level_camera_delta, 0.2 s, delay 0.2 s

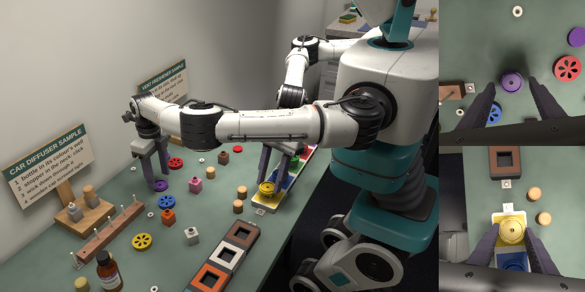R 110 673 753, -21 96 -21, -72 0 70, 48. L -221 702 833, 0 100 0, 44 0 90, 64. Base. Camera 1538, -3 58 82, 100 5 0

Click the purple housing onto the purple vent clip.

R502502501500500500490 L500507499500500500500 B500500500
